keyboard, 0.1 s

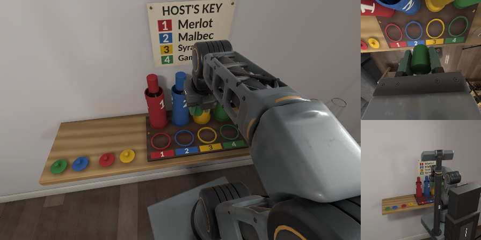R 56 377 365, -5 98 19, 97 0 24, 35. Base. Camera 592, 0 77 64, 100 0 0

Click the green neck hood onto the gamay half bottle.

> d14 r12 w14 i1 e2 x35
